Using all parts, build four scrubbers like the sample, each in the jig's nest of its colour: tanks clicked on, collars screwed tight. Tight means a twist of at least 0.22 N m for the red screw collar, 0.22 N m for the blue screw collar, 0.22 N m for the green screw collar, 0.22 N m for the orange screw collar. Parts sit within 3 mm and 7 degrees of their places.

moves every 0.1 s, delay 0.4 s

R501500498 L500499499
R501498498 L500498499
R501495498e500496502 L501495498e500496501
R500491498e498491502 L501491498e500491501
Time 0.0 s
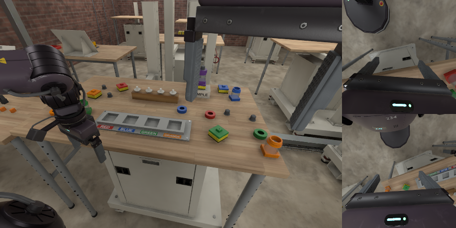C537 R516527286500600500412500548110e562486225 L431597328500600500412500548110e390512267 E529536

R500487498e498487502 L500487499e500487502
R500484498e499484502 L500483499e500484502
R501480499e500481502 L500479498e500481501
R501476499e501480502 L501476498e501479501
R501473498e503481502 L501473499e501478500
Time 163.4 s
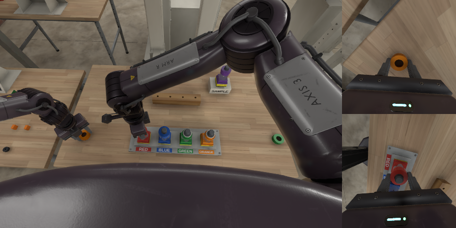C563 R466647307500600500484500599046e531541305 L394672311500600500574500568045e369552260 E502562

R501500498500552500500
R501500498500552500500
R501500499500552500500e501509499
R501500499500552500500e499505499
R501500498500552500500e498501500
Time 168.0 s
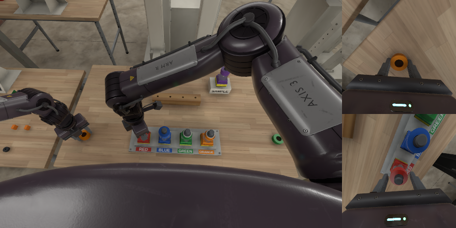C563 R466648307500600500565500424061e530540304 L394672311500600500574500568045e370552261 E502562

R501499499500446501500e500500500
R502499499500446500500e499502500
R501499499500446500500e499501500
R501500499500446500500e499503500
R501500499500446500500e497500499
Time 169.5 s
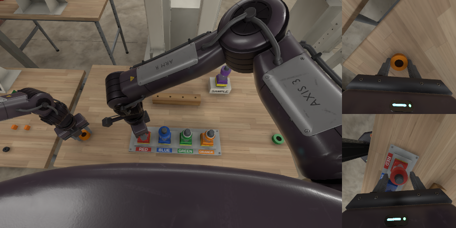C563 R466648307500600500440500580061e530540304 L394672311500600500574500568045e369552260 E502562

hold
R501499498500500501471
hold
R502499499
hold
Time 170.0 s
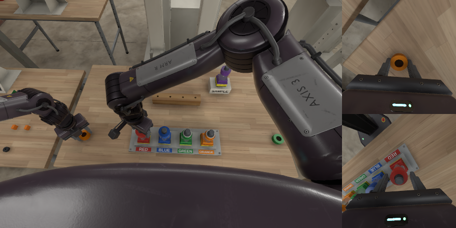C563 R465648307500600500415500552061e529539304 L394672311500600500574500568045e370552261 E502562

hold
hold
R501499499500503500500
R501499499500517500500
R501499498500532500500
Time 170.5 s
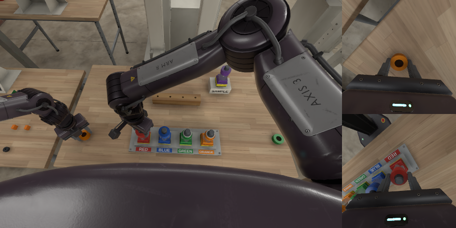C563 R466648307499600500415500552046e530539304 L394672311500600500574500568045e370552261 E502562

R501500498500542500500
R501500498500548500500
R501500498500551500500
R501500498500552500500
R501500498499552500500
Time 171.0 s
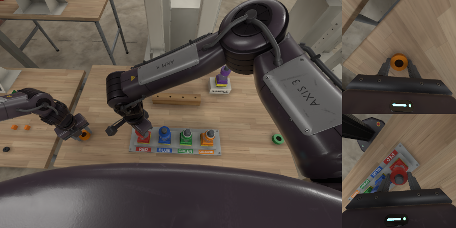C563 R466648307500600500436500577046e531543305 L394672311500600500574500568045e370552261 E502562

R501500498499552500500
R502500498500551500500
R502500498500551500500e499507499
R501500498500552500500e498502499
R501500498500552500500e496501499
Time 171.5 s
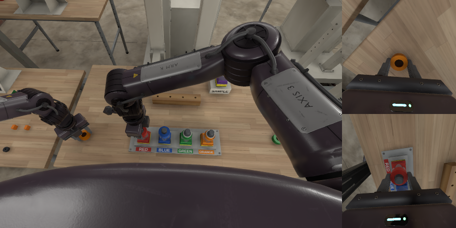C563 R465648307500600500528500596046e534553306 L394672311500600500574500568045e370552260 E502562

R501500498500551500500e496498500
R501500499500551500500e497500499
R501500498500552500500e498502499
R501500499500552500500e498502499
R502500499500551500500e497497500
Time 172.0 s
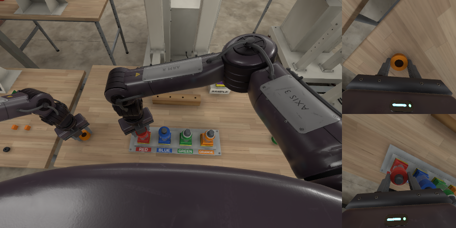C563 R465648307500600500595500530046e535555306 L394672311500600500574500568045e369553260 E502562

R501500498500552500500
R501500498500552500500e497502499
R501500498499552500500e497500499
R501500498499552500500e497498499
R501500498500552500500e498502499 Le499502500
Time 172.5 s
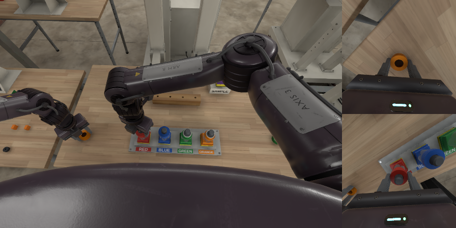C563 R465648307500600500572500430046e535554306 L394671311500600500574500568045e369552260 E502562

R501500498500551500500e498502500
R501500498499549500500e499505499
R501500498499539500500e498500499
R501500498500528500500e497498499
R501500498500516500500
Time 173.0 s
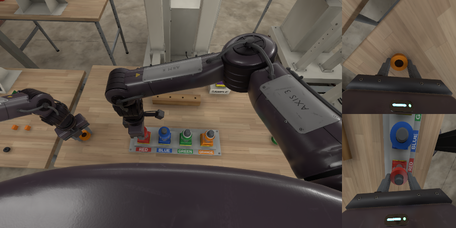C563 R465648307500600500482500402046e535554306 L394671311500600500574500568045e369552260 E502562

R501500498
hold
hold
R501500498499502500518
hold
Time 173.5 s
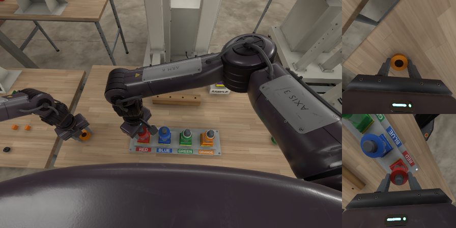C563 R465649307500600500443500418046e535555306 L394672311500600500574500568045e370553261 E502562

hold
hold
hold
hold
R503494500
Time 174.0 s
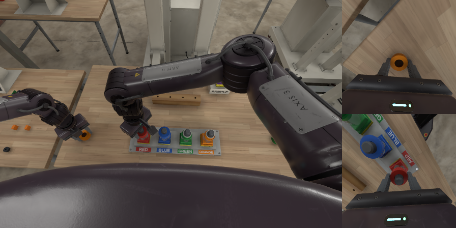C563 R465649307500600500442500419053e534556306 L394672311500600500574500568045e370553261 E502562

R504487499501499500500e502488501
R511480499501497501500e507475504 L503495499e499502498
R521475499500495500500e516465505 L505488498500499500500e498501495
R534478499500492500500e526468504 L512480497500496500500
R544485498500490500500e536477503 L524474498500494500500
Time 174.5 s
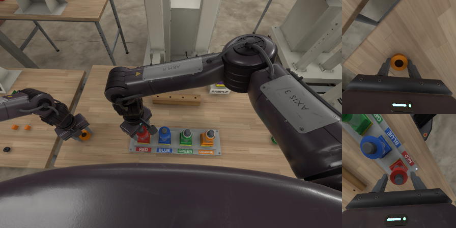C563 R466647307500600500442500419064e535554306 L394673311500600500574500568045e370553261 E502562

R551493498499488500500 L535475497500492500500
R553497499499487500500 L543476498500489501500
R553499500500487500500 L547476498500488500500
R553500499500487500500e545490492 L547477497500488500500e509496524
R552500498500487500500 L546477496500488500500e512496528
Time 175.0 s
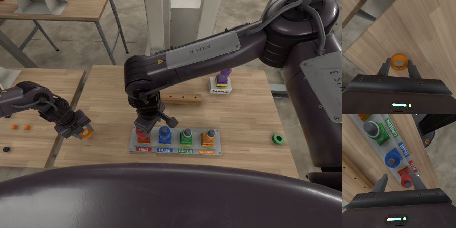C563 R485636307500600500456500410064e553538308 L403661310500600500567500574045e369551259 E502562

R552499498500487499500 L546477496500488500500e514496531
R553500498500487499500e549499481 L547478496499487500500e518496533
R554500499500487500500 L548477496499487500500e521496537
R554501499500487500500 L549477497500488500500e524494538
R553501499500487499500 L548479497500488500500
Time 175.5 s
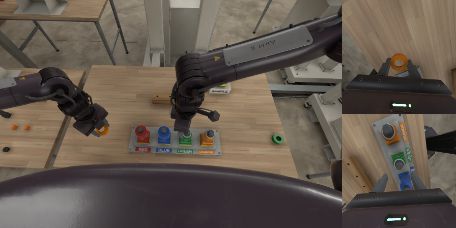C563 R513637306500600500479500402064e579534303 L428649309500600501549500587045e373549271 E502562

R552504498500487499500 L548482496500487500500e537479540
R551508498500487500500e538510465 L549487496500487500500e544475541
R551512498500488500500e536516463 L550491497500487500500e546480536
R551514499500488500500e531518463 L552496496500486499500e549490531
R550514500500487500500e527519462 L551499496500486499500e548499526
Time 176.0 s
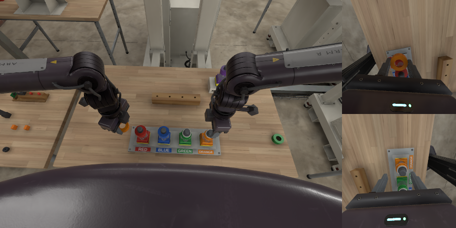C563 R541638306500600500504500400064e603533287 L454637308500600500527500596045e387544291 E502562

R549514498500487499500e522517464 L551500496500487499500e551498522
R548514498500487499500e517516465 L550499497500487500500e555493518
R549514499501487500500e513513467 L550499497500486500500e552499514
R550514499501488500500 L550500496500486499500e552499508
R548513499500488499500 L550499496500487499500e552495504
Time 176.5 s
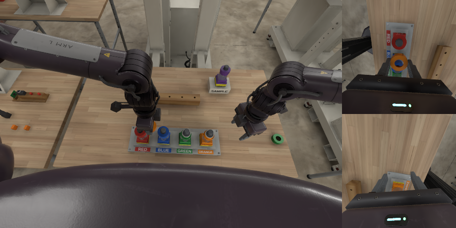C563 R569645306500600499528499404064e620543265 L482636306500600500502500600045e414538308 E502562

R548513499500487499500e504506482 L550499497500487500500e551500501
R548514500501487500500 L550499497500486499500e549508498
R546514498500488500500 L547500496501487499500e545509495
R542511499500489499500 L543499497501489499500
R535509498500491499500 L535501497500490500500
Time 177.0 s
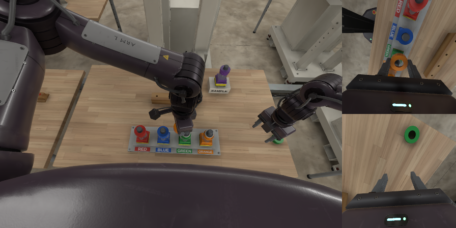C563 R599655306500600500552500414064e625548249 L513636305499600499473500596045e443536312 E502562

R527507499501493500500 L528501497500492500500
R519504499501494500500 L520501498501495499500
R512502499 L511501498501497499500
R505501499500498499500 L505500498500498499500
hold
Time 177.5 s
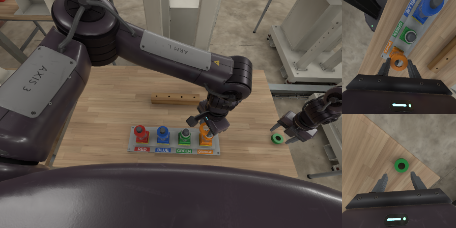C563 R618660306500600500565500424064e625549245 L532636304499600500456500590045e463541309 E502562

R499499499500500500500
hold
L499500499
hold
hold
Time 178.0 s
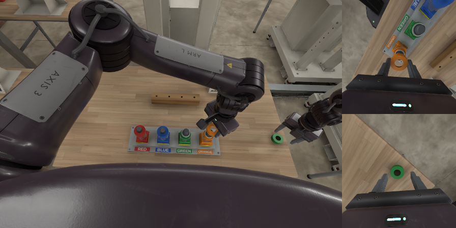C563 R621661306500600500568500427064e625549245 L536636304500600500453500588045e466542308 E502562

L498499499
hold
R497498500 L496499500
R496498500
L497499499
hold
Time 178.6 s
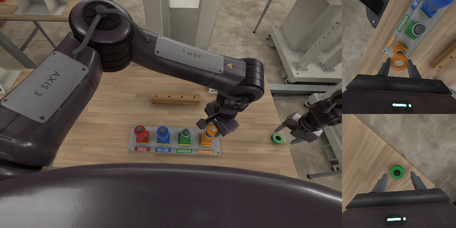C563 R622661306500600500568500427064e625549245 L536636304500600500454500589045e466542308 E502562

hold
R497506499 L498505498
R495513499 L497511498
R495519500 L497515498
R496520500 L498515499500500500500
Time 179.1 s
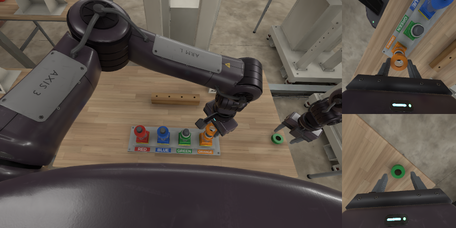C563 R621661307500600500568500427064e625549245 L535636304500600500454500589045e465542308 E502562

R498515499 L499514499
R499509498500500500468 L499511498
L499509498
L499505499
L499502499
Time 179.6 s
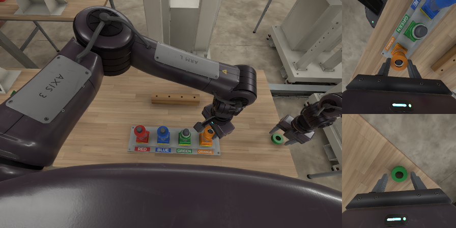C563 R619670307500600500568500427064e624551250 L535643304500600500453500589045e466546308 E502562

hold
hold
hold
hold
hold
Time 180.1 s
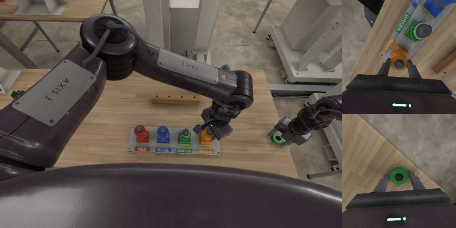C563 R619671307500600500568500427047e624552251 L535646304500600500453500589045e467548308 E502562

hold
hold
R500500499
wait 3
L498502498500516500500e505492497
L499502498500533500500
L499502498500543500500
R499500499 L499502498500548500500
L498502498500551500500e507493496
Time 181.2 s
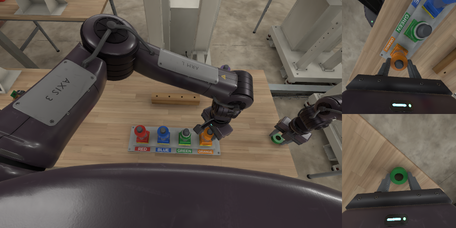C563 R620671307500600500568500427046e624552252 L535646304500600500456500590045e468546308 E502562

L498502498500552500500e504500498
L498502498500552500500e501501500
Re500503501 L498502498500551500500e502502500
L498502498500551500500e502503499
L498502498500552500500e502500499
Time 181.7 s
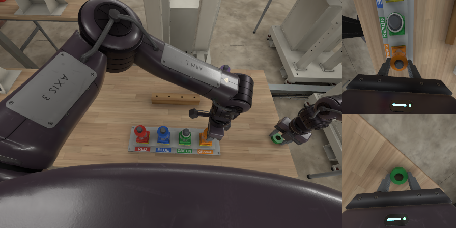C563 R620671307500600500568500427046e624551252 L535646304500600500539500592045e470541306 E502562

L498502499500552500500e501502500
L498502499500552500500e501505500
L498502499500552500500e502500499
L498502499500551500500e502500499
L498502499500551500500e501501500
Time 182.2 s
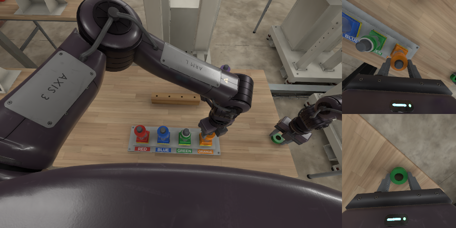C563 R620671307500600500568500427046e624552251 L535647304500600500598500520045e470540306 E502562

L498502499500552500500e501502500
L498502499500552500500e501504500
L498502499500551500500e502501499
L498502499500551500500e502499499
L498502499500552500500e501504500
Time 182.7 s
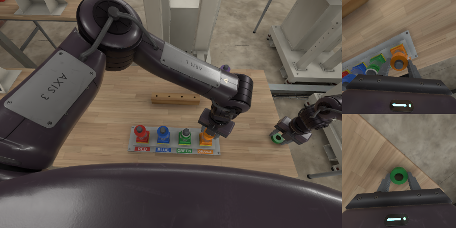C563 R620672307500600500568500427046e624552251 L534647304500600500572500431045e470540306 E502562

L499502499500552500500e500506501
L499502499500551500500e503502499
L499502499500551500500e501502500
L499502499500552500500e501505500
L499502499499551500500e504501498
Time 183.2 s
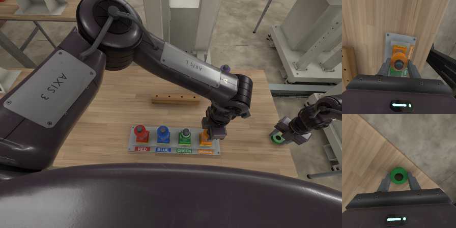C563 R620671307500600500568500427046e624552251 L534647304500600500484500401045e469541307 E502562

L499502499499549500500
L498502499500540500500
L498502498500528500500
L498502499500515500500
hold
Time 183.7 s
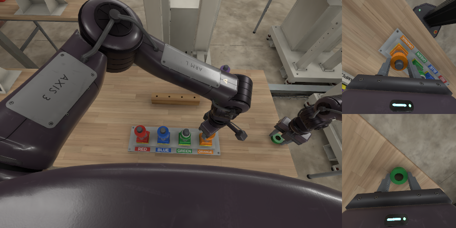C563 R620671307500600500568500427046e624552251 L535647304500600500410500456045e471539306 E502562

hold
L498502499500500500516
hold
hold
hold
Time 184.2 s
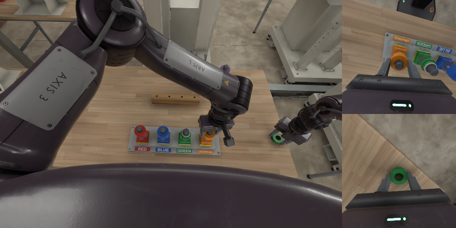C563 R620671307500600500568500427046e624552251 L535647304500600500401500490045e472536305 E502562

L499499498
hold
L499499499500498500500
L499499500500485500500
L499499499500470500500
L499499499500459500500
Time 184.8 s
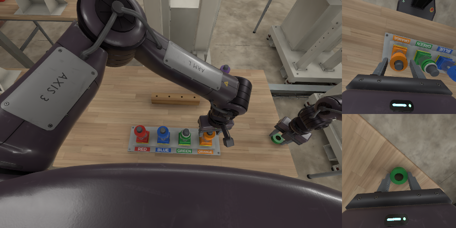C563 R620671307500600500568500427046e624552251 L534648304500600500401500490061e472536305 E502562

L499500499500453500500
L499500499500451500500
L499499498500451500500
L499499498500451500500
L499499499500451500500
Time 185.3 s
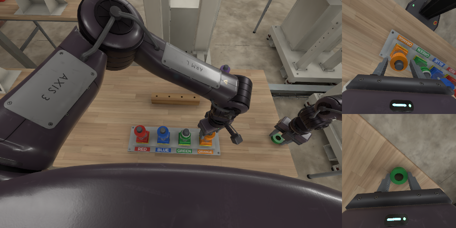C563 R620671307500600500568500427046e624552251 L535647304500600500417500444061e469542307 E502562

L499499499501451500500
L499499499501451500500
L499500499500450500500e500512499
L499500499500450500500e501506499
L498499499500451500500e501500500
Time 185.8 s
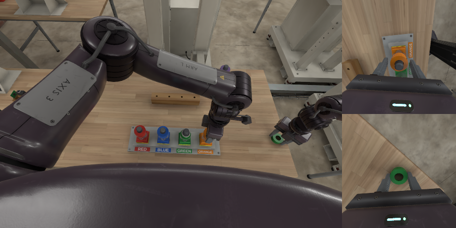C563 R620671307500600500568500427046e624552251 L535647304500600499496499400061e466551308 E502562

L499499498500451500500e503502499
L499499499500451500500e503500499
L499500499500451500500e502500499
L498500498500451500500e504499499
L499499498500450500500
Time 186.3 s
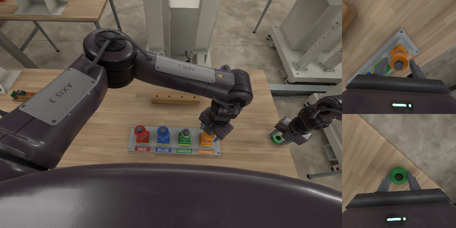C563 R620671307500600500568500427046e624552251 L534647304500600500578500438061e465554308 E502562

L499499499500451500500e504500499
L499499499500453500500
L499498499501463500500e504501499
L499500499500474500500e505494499
L499499499500487500500
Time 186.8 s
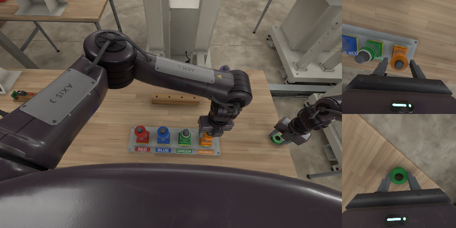C563 R620672307500600500568500427046e624552251 L534648304500600500596500527061e465555308 E502562

L499499499500496500500
hold
L498500499500500500471
hold
hold
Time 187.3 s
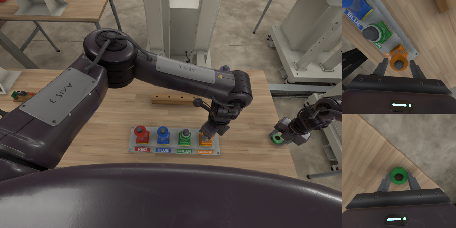C563 R620672307500600500568500427046e624552251 L535648304500600500571500570061e465554308 E502562

L499499499
hold
hold
L499499499500503500500
L499499499500516500500
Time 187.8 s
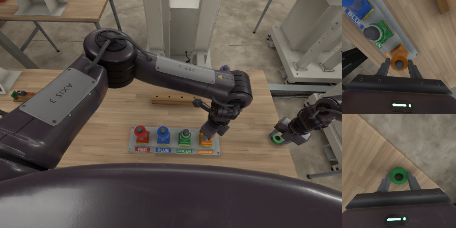C563 R620672307500600500568500427046e624552251 L534648304500600500571500571046e465554308 E502562

L499499499500531500500
L499499499500543500500
L499500499500549500500e509483499
L499500499500550500500
L499499498500551500500
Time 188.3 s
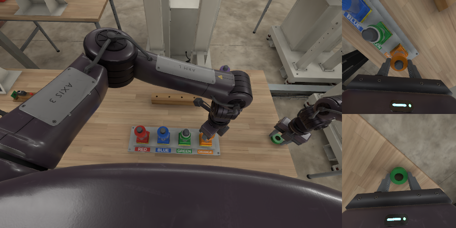C563 R620672307500600500568500427046e624552251 L535648304500600500582500558046e466552308 E502562

L498500499500551500500
L498500499500551500500e507489496
L498500499500551500500e504495498
L498500499500551500500e502500499
L499500499499551500500e501502500
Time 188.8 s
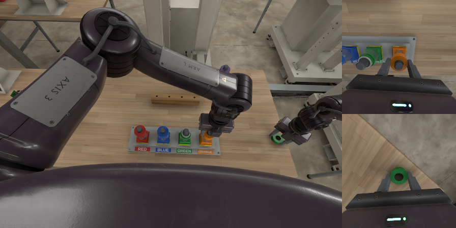C563 R620672307500600500568500427046e624552251 L535647304500600500595500469046e469542307 E502562

L499500499499552500500e501502500
L498500498500551500500e502501499
L498500498500551500500e502503499
L498500499500551501500e503502499
L498500499499551501500e503501499
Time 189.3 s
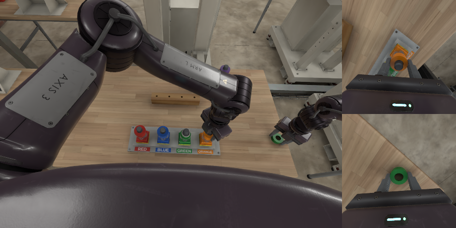C563 R620672307500600500568500427046e624552251 L535648304500600500518500402046e469541306 E502562

L498500499499552500500e502503499
L498500499500551500500
L498500499500551501500
L499500499500549501500e509492495
L498500499500539501500e503501499
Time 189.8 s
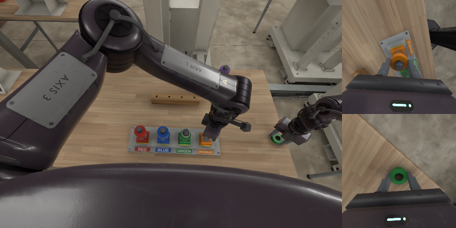C563 R619672307500600500568500427046e624552251 L535648304500600500437500423046e469541306 E502562

L498500499500527500500
L498500499500514500500
L498500499500505501500
hold
hold
